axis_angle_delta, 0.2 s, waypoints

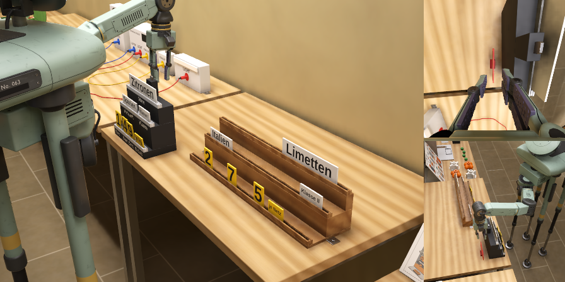R 776 187 993, -8 3 -100, -90 44 9, 30. Base. Camera -468 -918 1523, 73 53 -43, 57 -82 -4

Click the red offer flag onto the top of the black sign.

position: 0.6 0.4 -4.9; rotation: -0.30 -0.92 0.26 3.6
base: -0.1 0.0 0.0
